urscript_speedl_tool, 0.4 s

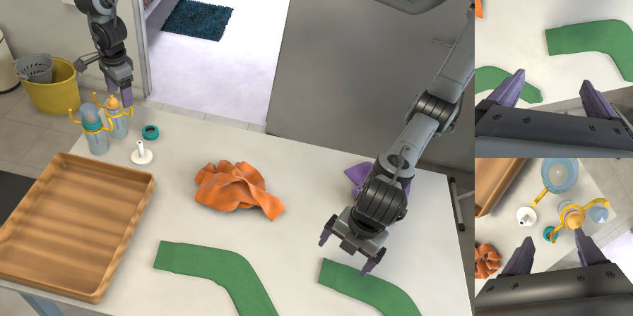R -277 731 846, -2 100 2, -68 -3 74, 69. L 302 742 379, 0 100 0, 77 0 -64, 94. Base. Camera 926, 7 76 65, 100 -9 0

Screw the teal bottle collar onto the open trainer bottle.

speedl(in_tool([-0.005, -0.061, 0.038, -0.10, -0.04, -0.70]), a=5) # right
rq_move(68) # right
speedl(in_tool([0.000, 0.000, 0.000, 0.00, 0.00, 0.00]), a=5) # left
rq_move(0) # left
set_base([0.000, 0.000, 0.000])
